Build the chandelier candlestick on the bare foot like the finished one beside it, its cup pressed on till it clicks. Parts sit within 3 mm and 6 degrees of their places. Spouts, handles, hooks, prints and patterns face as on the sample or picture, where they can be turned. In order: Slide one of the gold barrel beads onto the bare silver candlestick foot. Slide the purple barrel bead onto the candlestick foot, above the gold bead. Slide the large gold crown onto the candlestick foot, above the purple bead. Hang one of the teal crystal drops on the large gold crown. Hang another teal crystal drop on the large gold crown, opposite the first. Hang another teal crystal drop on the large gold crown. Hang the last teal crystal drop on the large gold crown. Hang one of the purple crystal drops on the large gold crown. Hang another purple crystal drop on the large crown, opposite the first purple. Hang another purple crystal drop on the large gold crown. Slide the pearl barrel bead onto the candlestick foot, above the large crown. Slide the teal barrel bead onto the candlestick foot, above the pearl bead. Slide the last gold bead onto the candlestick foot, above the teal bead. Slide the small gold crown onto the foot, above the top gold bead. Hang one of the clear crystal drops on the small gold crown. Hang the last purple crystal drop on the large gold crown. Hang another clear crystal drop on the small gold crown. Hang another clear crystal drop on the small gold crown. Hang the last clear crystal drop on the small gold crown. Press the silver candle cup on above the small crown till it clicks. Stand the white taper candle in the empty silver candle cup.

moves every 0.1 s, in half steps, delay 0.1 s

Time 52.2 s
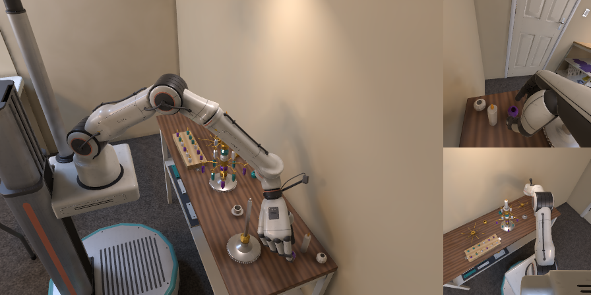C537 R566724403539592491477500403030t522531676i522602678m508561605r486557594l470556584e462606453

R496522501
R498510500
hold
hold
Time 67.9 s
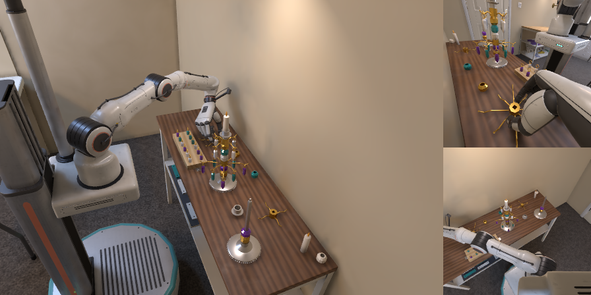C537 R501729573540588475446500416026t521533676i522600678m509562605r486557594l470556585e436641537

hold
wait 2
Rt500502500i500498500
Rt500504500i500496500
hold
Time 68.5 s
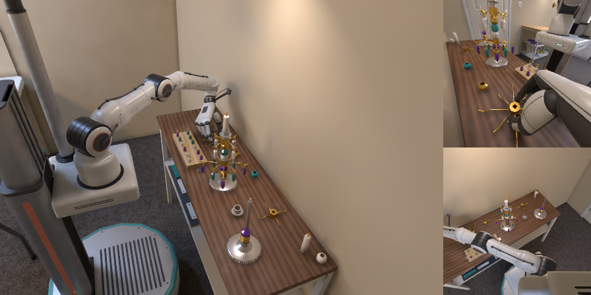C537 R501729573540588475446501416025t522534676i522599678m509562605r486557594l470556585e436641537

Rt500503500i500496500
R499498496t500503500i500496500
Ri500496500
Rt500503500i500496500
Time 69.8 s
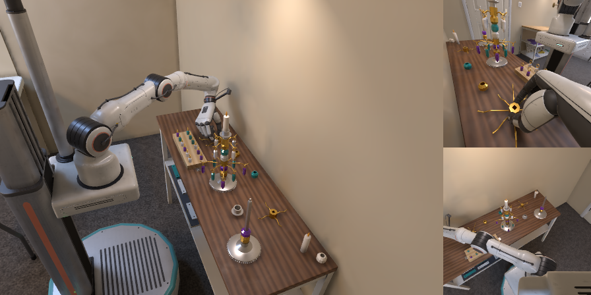C537 R501729573540588475446501416011t522542676i522588677m509562601r486557591l470556581e436641537

R500490498m500500496r500500496
R498484498m500500496r500501496l500501497
R497476496i502477492m500500496r500501496l500501497
R497468496m500500496r499501496l500501497
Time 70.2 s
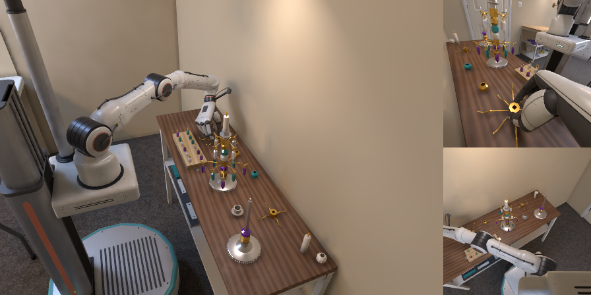C537 R501727573540588475446501416011t522543676i523588678m510562596r486557586l470557577e436640537

R497462495m500500496r499501496l500501497
R491456488500502500500m500501496l500501497
R485454475500504502500
R475450460500506502500m499502498r500502498l500501499
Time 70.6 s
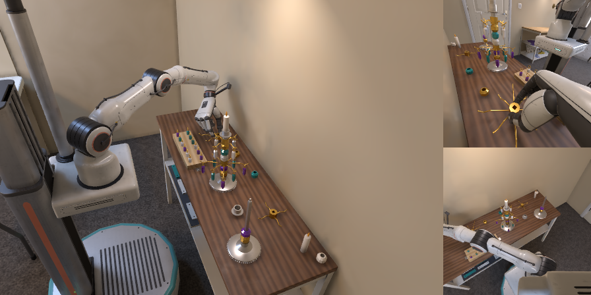C537 R500720572540588475446501416011t522543676i522588677m510562591r486558581l469559573e436633536

R467450448500508502500
R458450433501510504500
R451450420499512506500
R445452411499514506500
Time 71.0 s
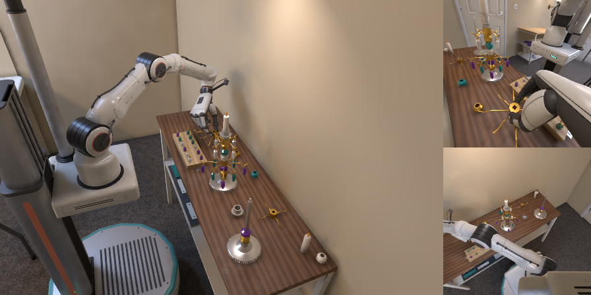C537 R494710562537589474442501419012t522543676i522588677m509564589r486560580l469560572e433613529

R444454405501514504500
R443456400501514504500
R443456393499514506500
R447456392499514506500
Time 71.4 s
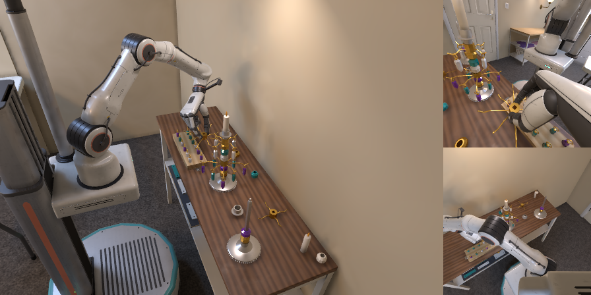C537 R482701542533590473435501424012t522543676i522588677m509564589r486560580l469560572e426592515

R451456394499514504500
R457458390499512504500
R464458387499510504500
R477456386
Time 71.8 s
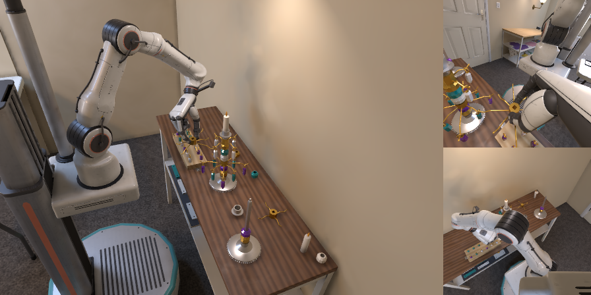C537 R471692519529592472429501430012t522543676i522588677m509564589r486560580l469560572e418577498

R488456390498504502500
R498456392498504500500
R510456392
R523456393496500499500
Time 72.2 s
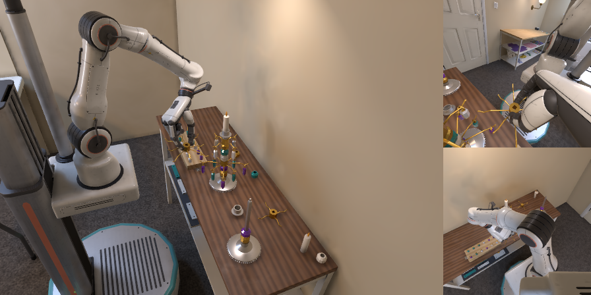C537 R468683495527592473427501432012t522543676i522588677m509564589r486560580l469560572e408569481

R533458395496498499500
R542460395495498497500
R550462396495498497500
R557464400495498497500
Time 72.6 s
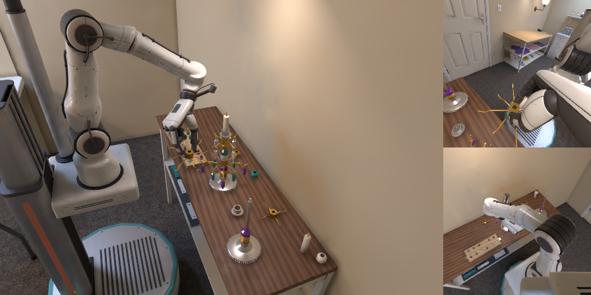C537 R475674472529592473428502430012t522543676i522588677m509564589r486560580l469560572e400566470

R565466401493498497500
R572470402493498495500
R574474405
R578476410493500495500
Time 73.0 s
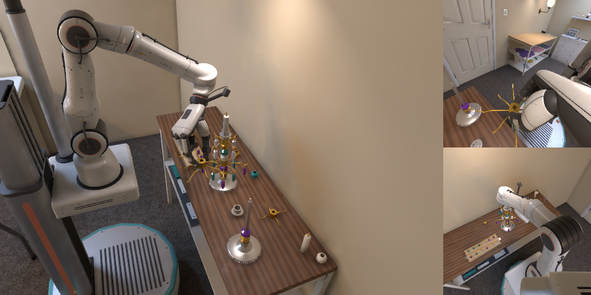C537 R488667451530591472429502429012t522543676i522588677m509564589r486560580l469560572e400566467

R576478415
R575480419493500495500
R572482424
R564484434495500497500
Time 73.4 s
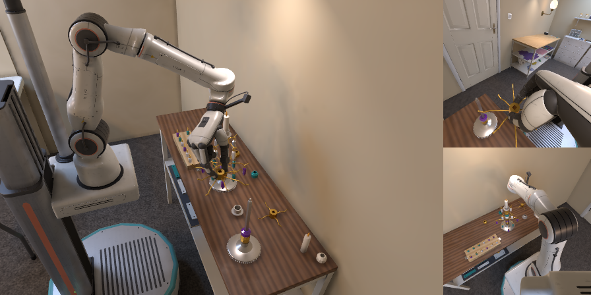C537 R504663432532590470429501429012t522543676i522588677m509564589r486560580l469560572e409567466

R557486441495500497500
R548490453495500497500
R537492464495500497500
R524494477
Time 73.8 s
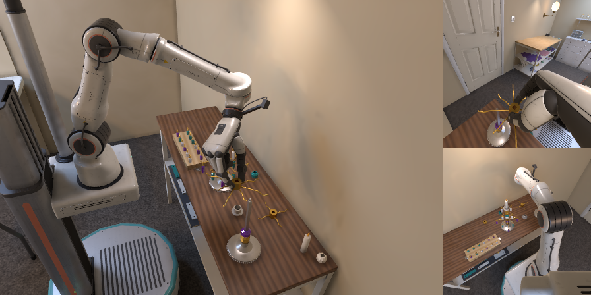C537 R516660420532589468429500430012t522543676i522588677m509564589r486560580l469560572e419570464

R512496487t503524492i504478493r499501499
hold
hold
hold
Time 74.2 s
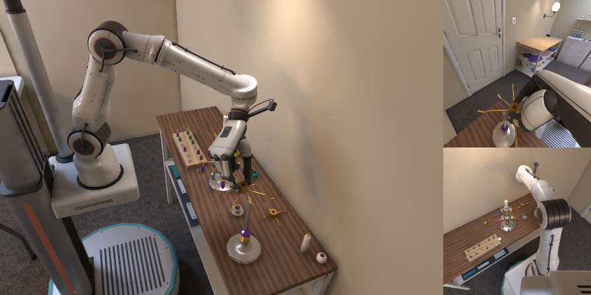C537 R520659416533588467429500430012t522544676i522588678m509564589r485560579l469560572e422571464

hold
hold
R498498502
hold
hold
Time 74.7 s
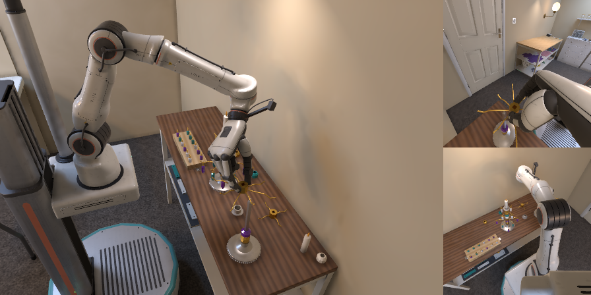C537 R520659417533588467429500430011t522544676i523588678m509564589r485561579l469560572e422571464

hold
R500498498
R503500495
R510502490
R517504484
R520506479
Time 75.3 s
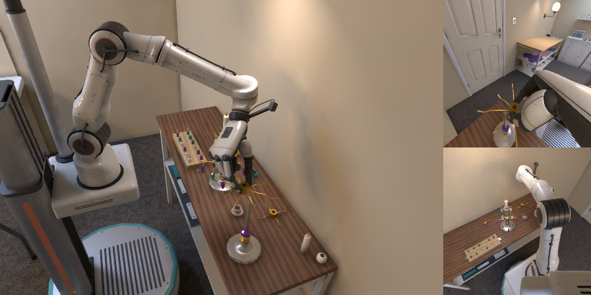C537 R521660416533588467429500430011t522544676i523588678m509564589r485561579l469560572e423572464

R520510479
R516514487
R507520494
R500528498
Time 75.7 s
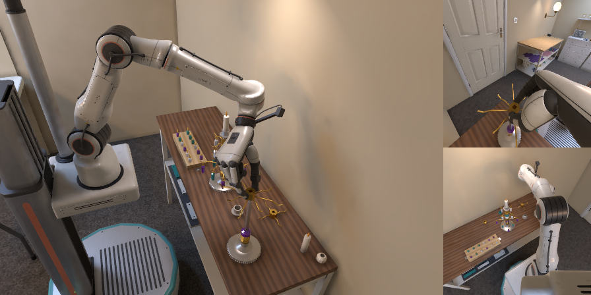C537 R526662412533588467429500430011t522544676i523588678m509564589r485561579l469560572e428574462

R498536498
R498548498
R498558500
R498568500
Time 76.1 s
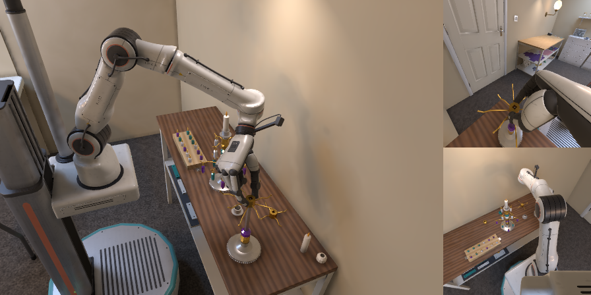C537 R526671411533588466429500430011t522544676i523588678m509564589r485561579l469560572e431576462

R498576500
R498576500
R496572501
R496566501
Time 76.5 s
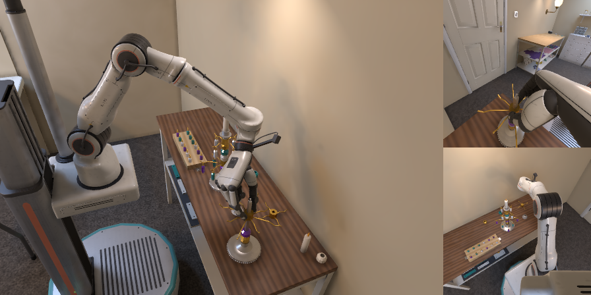C537 R526687411533588466429500430011t522544676i523589678m509564589r485561579l469560572e438580462

R498556500
R498540500
R498524498
R496512501
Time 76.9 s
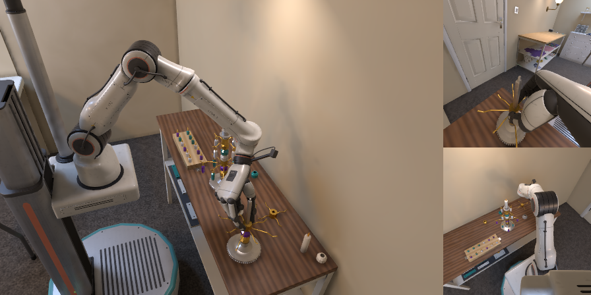C537 R526700411533588466429500430011t522544676i523589678m509564589r485561579l469560572e443584462

R498504500
hold
hold
hold
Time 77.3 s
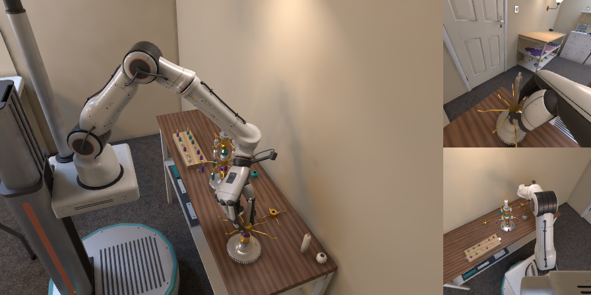C537 R526702412533588466429500430011t522544676i523589678m509564589r485561579l469560572e444584462

Rt501512497i501488497
Rt499500500i500499500
Rt500499500i500501500
Rt500498500i500502500
Rt500498500i500502500
Rt500498500i500503500
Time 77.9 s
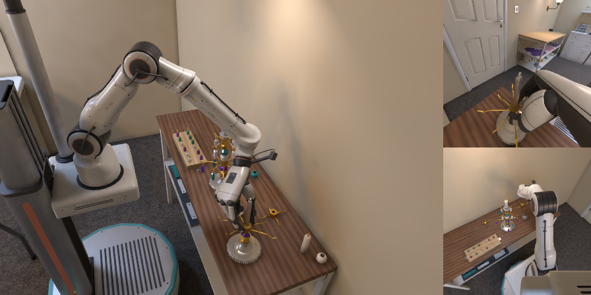C537 R526702412533588466429500430015t522542676i523591678m509564589r485561579l469560572e444584462

Rt500494500i500508500m500497504r500500504l501497503
Ri499507500m500499505r500498505l500498504
Rt499496500i499504500m500498512r500497510l501497508
Rm500499510l501499505
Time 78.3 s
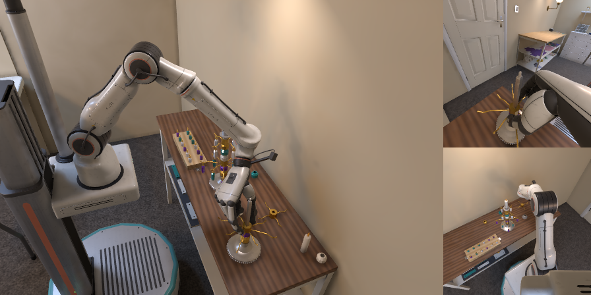C537 R526702412533588466429500430023t522536676i522598678m509563593r485559583l469557576e444585462

R496496501m500500508r500500505
R496494501m500500503r500500503l501500502
R495490503m500500503r500500503l501500502
R493484506m500500503r500500503l500500502
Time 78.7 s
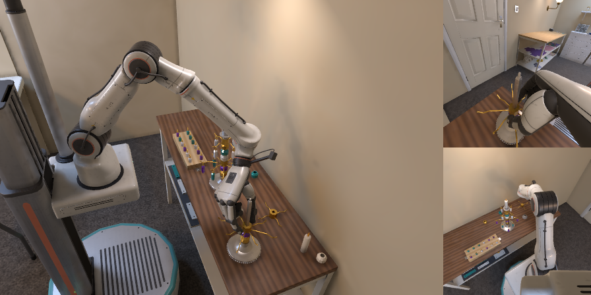C537 R526701412533588467429500430023t521535676i522598678m509561603r486558590l469556581e444584462

R490476510r500500503l500500503
R486468513
R481462518
R473464526502496500500l501499501
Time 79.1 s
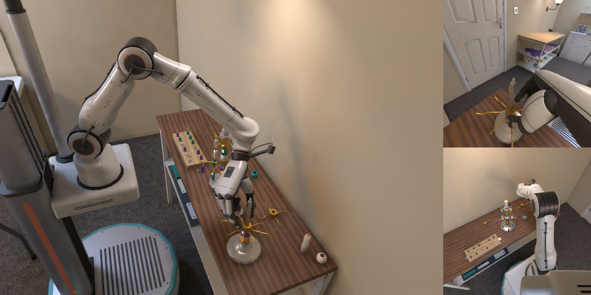C537 R524696414533588467429500429023t521535676i522598678m509561605r486558594l469556584e440582463

R463468538502494500500
R455474548502492500500
R447482562504488499500
R441488569506486499500
